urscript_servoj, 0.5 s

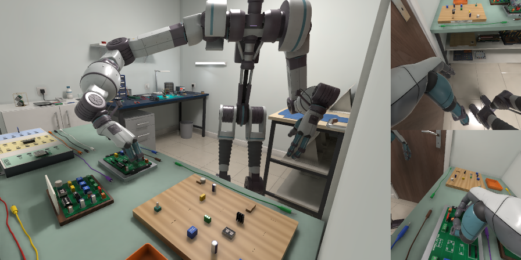R joints 31 74 -53 88 124 -51 -60, 482 -463 35, -24 24 -94, 64 77 3, 0, tips 25 45 133, 27 71 136, 9 56 79. L joints -22 19 5 138 38 -91 10, 256 187 50, -40 -26 -88, -91 25 34, 119, tips 21 14 152, 30 -130 154, 6 -130 154. Torso joints 570. Base. Camera 1132 -182 376, -95 -8 -31, -9 100 2
servoj([0.5438, 1.2866, -0.9261, 1.5284, 2.1696, -0.8977, -1.0470]) # right
rq_move(255) # right
set_thumb([0.025, 0.045, 0.133]) # right
set_index([0.027, 0.071, 0.136]) # right
set_middle([0.009, 0.056, 0.079]) # right
servoj([-0.3787, 0.3256, 0.0798, 2.4148, 0.6546, -1.5909, 0.1691]) # left
rq_move(0) # left
set_thumb([0.021, 0.014, 0.152]) # left
set_index([0.030, -0.130, 0.154]) # left
set_middle([0.006, -0.130, 0.154]) # left
set_torso([0.570])
set_base([0.000, 0.000, 0.0000])

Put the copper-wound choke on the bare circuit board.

servoj([0.5412, 1.2887, -0.9250, 1.5292, 2.1717, -0.8976, -1.0487]) # right
set_thumb([0.025, 0.049, 0.131]) # right
set_index([0.028, 0.066, 0.134]) # right
set_thumb([0.021, 0.013, 0.152]) # left
set_base([0.000, 0.000, -0.0003])
